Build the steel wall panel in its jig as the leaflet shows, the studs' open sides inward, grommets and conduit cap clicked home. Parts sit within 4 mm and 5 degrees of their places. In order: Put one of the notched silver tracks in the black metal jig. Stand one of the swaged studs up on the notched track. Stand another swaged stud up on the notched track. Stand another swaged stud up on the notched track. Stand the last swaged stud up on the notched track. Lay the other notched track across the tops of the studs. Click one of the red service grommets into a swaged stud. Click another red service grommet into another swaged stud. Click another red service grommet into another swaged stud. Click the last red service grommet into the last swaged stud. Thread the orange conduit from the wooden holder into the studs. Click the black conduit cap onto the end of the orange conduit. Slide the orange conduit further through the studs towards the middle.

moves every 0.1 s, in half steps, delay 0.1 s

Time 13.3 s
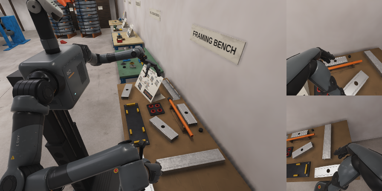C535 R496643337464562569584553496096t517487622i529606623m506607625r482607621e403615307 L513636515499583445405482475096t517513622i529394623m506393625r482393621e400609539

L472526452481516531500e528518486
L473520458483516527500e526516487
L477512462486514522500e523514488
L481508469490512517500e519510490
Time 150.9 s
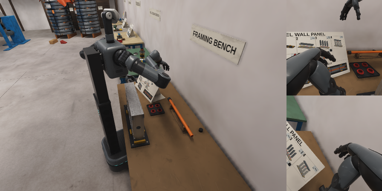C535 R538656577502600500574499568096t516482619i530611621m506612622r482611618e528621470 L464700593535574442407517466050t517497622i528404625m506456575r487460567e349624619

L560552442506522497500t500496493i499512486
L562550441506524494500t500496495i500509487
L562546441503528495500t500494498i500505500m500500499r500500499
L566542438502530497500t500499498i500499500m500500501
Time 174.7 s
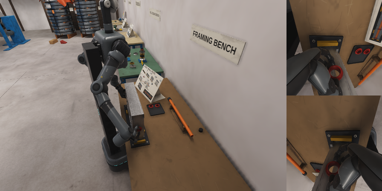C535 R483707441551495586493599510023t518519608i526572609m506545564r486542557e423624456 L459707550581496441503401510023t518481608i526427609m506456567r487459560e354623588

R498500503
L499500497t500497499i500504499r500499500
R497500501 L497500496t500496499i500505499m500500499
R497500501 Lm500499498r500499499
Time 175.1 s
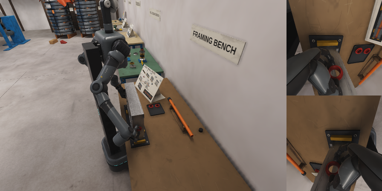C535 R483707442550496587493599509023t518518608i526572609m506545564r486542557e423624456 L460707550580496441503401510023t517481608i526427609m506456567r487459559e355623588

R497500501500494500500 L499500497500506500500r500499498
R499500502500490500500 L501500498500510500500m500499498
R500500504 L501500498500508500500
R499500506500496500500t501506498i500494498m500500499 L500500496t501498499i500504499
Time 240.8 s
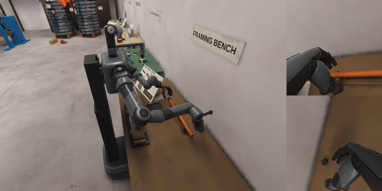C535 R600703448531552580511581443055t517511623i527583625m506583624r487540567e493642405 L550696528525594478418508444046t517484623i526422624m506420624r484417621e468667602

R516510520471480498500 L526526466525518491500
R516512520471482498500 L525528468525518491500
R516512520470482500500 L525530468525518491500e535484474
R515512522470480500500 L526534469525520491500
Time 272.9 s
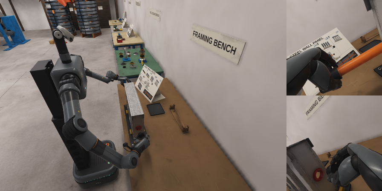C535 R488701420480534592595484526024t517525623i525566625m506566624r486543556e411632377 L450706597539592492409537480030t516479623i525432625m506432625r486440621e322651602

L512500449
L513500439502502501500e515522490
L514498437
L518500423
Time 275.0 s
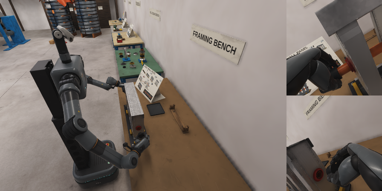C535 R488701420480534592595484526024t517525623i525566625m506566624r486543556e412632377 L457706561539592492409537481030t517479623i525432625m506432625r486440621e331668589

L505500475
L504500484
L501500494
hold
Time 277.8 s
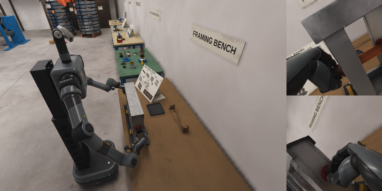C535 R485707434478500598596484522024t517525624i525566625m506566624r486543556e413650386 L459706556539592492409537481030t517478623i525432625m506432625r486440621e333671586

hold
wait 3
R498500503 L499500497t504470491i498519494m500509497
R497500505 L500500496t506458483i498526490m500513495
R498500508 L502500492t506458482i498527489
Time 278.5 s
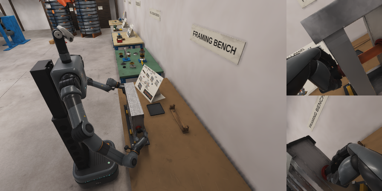C535 R485707434478500598596484522024t517524624i525565625m506566624r486543556e413650386 L459706556539592492409537481029t517478623i525432625m506432625r486440621e333671586

R498500508e504494497 L503500490t506457482i498529489m500515495r500501500
R496500511t504533488i499483494r500500501 L502498488500500500500
R496500516t504537485i499481493m500485493 L502498485
R497500519t505540483i498479492m500483493 L503498481
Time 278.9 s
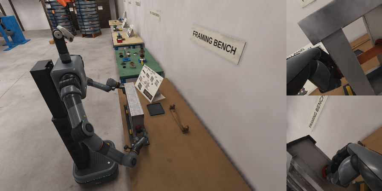C535 R485707435478501598596484521024t517525624i525565624m506565624r486543556e414649386 L459706555539592493409537480028t515477623i525432625m506432625r486441621e334672585

R496500520t505542481i498478491m500482492 L503498479
Rt506542481
Ri498478492
R495500518 Lt509459482m500515494
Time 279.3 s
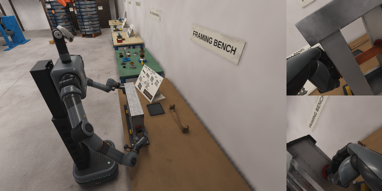C535 R485707435478501598596484521024t515525623i525565624m506566624r486543556e413649385 L459706554539592493409537480026t511475623i525434625m506432625r486441621e334672584

L501498487
R498500508 L500498491
R499500502 L499496497
R501500498 L499496502
R501500494 L497498505
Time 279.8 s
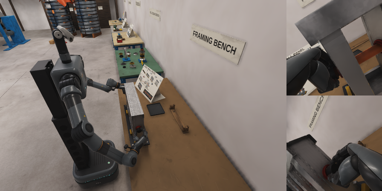C535 R485707436478500598596484522024t515525623i525565625m506566624r486543556e413649386 L459706554539592492409537480025t511475622i525434625m506432625r486440621e334672585

R501500489 L498498508t511460482i498526489m500516493r500501500
R502500488 L496498511
hold
hold
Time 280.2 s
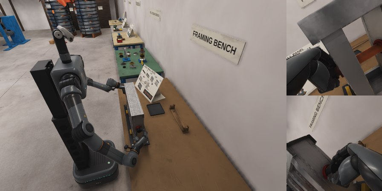C535 R485707435478500597596484522024t515525623i525565625m506566624r486543556e414649386 L459706555539592491409537481025t512475622i525434625m506432625r486441621e333671586

Ri498477491m500480491 L499498511
hold
L500498509
R502498492 L500498504
R499498497t505532488i499483494m500485493 L501498498
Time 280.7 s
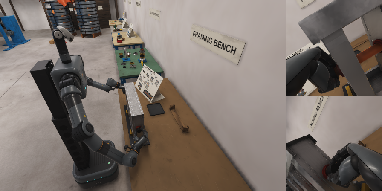C535 R485707435478500597596484522024t515525623i525565625m506566624r486543556e414649386 L459706555539592491409537482025t512475622i525434625m506432625r486441621e333671586

R499500497t501512497i500494498m500494498
R499500497500500500500t500499500i500501500m500501500
R501500498t500499500i500501500m500501500
Rt500499500i500502500m500502500
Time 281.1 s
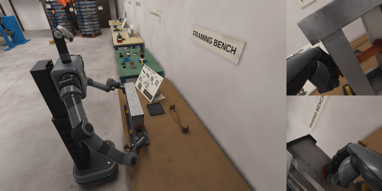C535 R485707436478500598596484522028t515523624i525567625m506568624r486543557e413649386 L459706555539592492409537481025t512475622i525434625m506432625r486441621e334672585

Rt500499500i500502500m500502500
Rt501495500i501505500m500505500r500499502
Rt501490500i501511500m500511500r500499505
Rt501493500i501509500m500509500r500499505
Rt501497500m500504500r500499505
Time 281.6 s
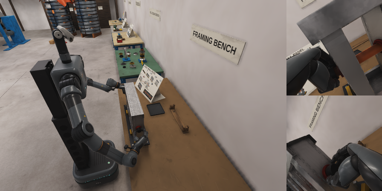C535 R485707435478500598596484522039t516518624i526573625m506574625r487542559e414649386 L459706555539592492409537481025t512475622i525434625m506432625r486441621e334672585

Ri500501500r500499505
Rr500499504 Lt511460483
R500500496t500498500i500502500m500502500r500499503
R503498481496502503500t500493500i501507500m500507500
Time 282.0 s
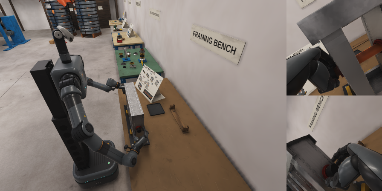C535 R485707435478500598596484522047t517515624i526578625m506578625r487541565e414649386 L459706555539592492409537481025t512475622i525434625m506432625r486441621e334672585

R508498465491504504500t500494500
R509498450488506505500
R510496444487508507500i500501500
R513492436486510508500
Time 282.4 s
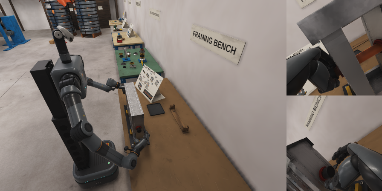C535 R486707429481505598597487520059t517509624i527585625m506584624r487540566e413646384 L459706555539592492409537481025t512475623i525434625m506432625r486441621e334672585

R512492438486508508500
R506494460
R502498488497502501500
hold
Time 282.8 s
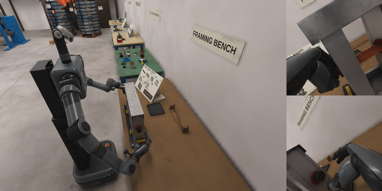C535 R489706417485513598599494516059t516509624i527585625m506585624r487540566e412642381 L459706555539592492409537481025t512475623i525434625m506432625r486441621e334672585

hold
L501498498
L502498497
Lt512460483
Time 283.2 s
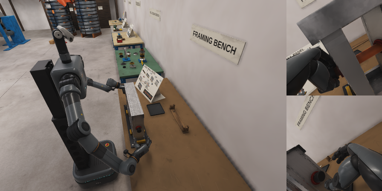C535 R489706417486513598599494515059t516509624i527585625m506585624r487540566e412641381 L459706555539592492409537481025t512475623i525434625m506432625r486441621e334672585

L500498496
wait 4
Lt506478494i499514496m500508497
Lt499500500i500501500m500501500
Lt500501500i500499500m500499500r500499500
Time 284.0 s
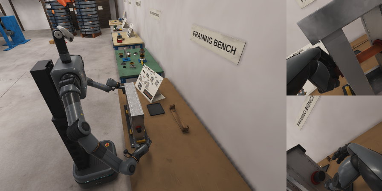C535 R489706417486513598599494515059t516509624i527585625m506585624r487540566e412641381 L459706554539592492409537481026t512475623i525434625m506432625r486441621e334672585

Lt500501500i500498500m500498500r500498500
Lt501500500i500498500m500498500r500496500
Lt501501500i500498500m500497500r500496500
R498500499 Lt503506500i501493499m500493500r499487500
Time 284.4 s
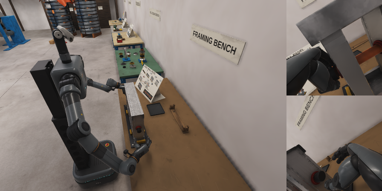C535 R489706417486513598599494515059t516509624i527585625m506585624r487540566e412641381 L459706554539592492409537481032t511478623i526430626m506430625r486440620e334672585

Lt504512500i501487498m500489499r498481500
Lt505511500i501489499m500493499
Lt503504500i500495500r499490500
Li500501501r500497500
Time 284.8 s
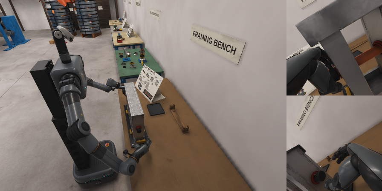C535 R489706417486513598599494515059t516509624i527585625m506585624r487540566e412641381 L459706554539592492409537481052t516488623i527419624m506420625r485422621e334672585

Lt500498500
L493496508506504501500t500504500i500496500m500494500r500495500
L480488519515512502500t500506501i501493500m500492500r499493500
L473486524519516499500
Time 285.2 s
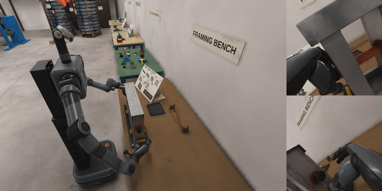C535 R489706417486513598599494515059t516509624i527585625m506585624r487540566e412641381 L459706555539592493409537482053t517488623i527419625m506419625r484418621e334671586

L475488520518516501500t500503500m500497500
L477488517515514502500
L479486513515512502500
L479488513515514502500e491460536
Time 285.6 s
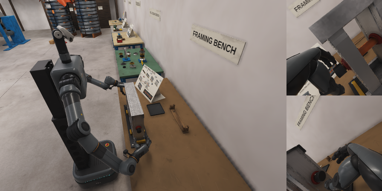C535 R489706417486513598599494515059t516509624i527585625m506585624r487540566e412641381 L453703559538592501408538498064t517494624i527413625m506412625r484412621e330664594

L477488512517516503500e492456539
L476486510517516503500e492456535
L475486509517516503500
L480488507512512502500
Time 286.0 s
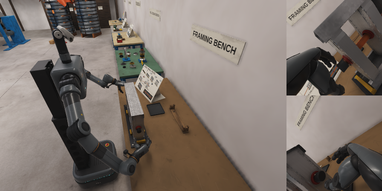C535 R489706417486513598599494515059t516509624i527585625m506585624r487540566e412641381 L448700562537592508408536513065t517494623i527413625m506412625r484412621e328655601

L492494502506506501500
hold
L500502500
hold
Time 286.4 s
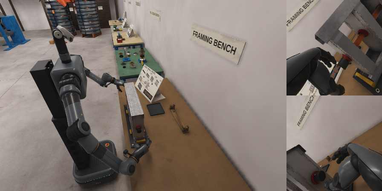C535 R489706417486513598599494515059t516509624i527585625m506585624r487540566e412641381 L446699563537592512408534521065t517494623i527413625m506412625r484412621e327650605

L496498507501502498500
L490496517503504495500
L483494527504506493500
L477494533507508492500
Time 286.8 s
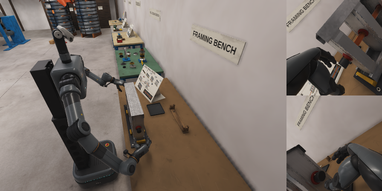C535 R489706417486513598599494515059t516509624i527585625m506585624r487540566e412641381 L445698565539591512409536522065t517494623i527413625m506412625r484412621e325649604

L472494537509508491500
L469492540512510491500
L472494530509510491500
L485498515
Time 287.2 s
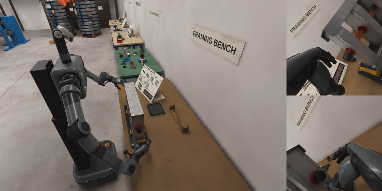C535 R489706417486513598599494515059t516509624i527585625m506585624r487540566e412641381 L439696573545588515413540531065t517494623i527413625m506412625r484412621e315643602

hold
hold
hold
hold
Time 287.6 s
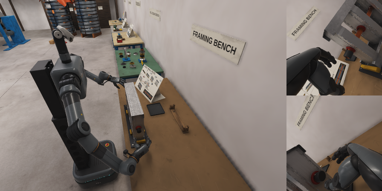C535 R489706417486513598599494515059t516509624i527585625m506585624r487540566e412641381 L438696575548587515415541533065t517494623i527413625m506412625r484412621e312642601

hold
hold
hold
hold
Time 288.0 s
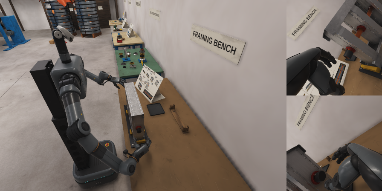C535 R489706417486513598599494515059t516509624i527585625m506585624r487540566e412641381 L437696575548587515415541533065t517494623i527413625m506412625r484412621e312642601

hold
hold
hold
hold
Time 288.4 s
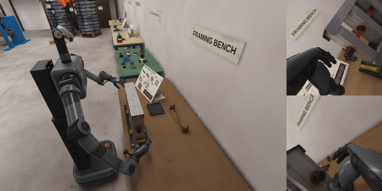C535 R489706417486513598599494515059t516509624i527585625m506585624r487540566e412641381 L438696575547587515415541533065t517494623i527413625m506412625r484412621e312642601

hold
hold
hold
hold
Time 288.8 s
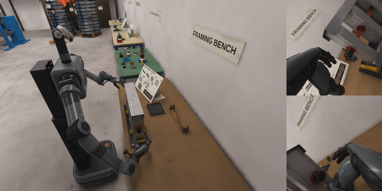C535 R489706417486513598599494515059t516509624i527585625m506585624r487540566e412641381 L438696575548587515415541533065t517494623i527413625m506412625r484412621e312642601

done
